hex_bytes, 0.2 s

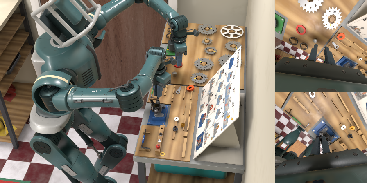R 19 1322 1451, 0 100 0, 76 0 -65, 9. L 121 1316 1657, -1 100 0, 16 0 -99, 24. Base. Camera 1428, -3 67 74, 100 5 0

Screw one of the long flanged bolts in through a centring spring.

8048048287ED7FB7FEFFF800800800800800800C86800800800
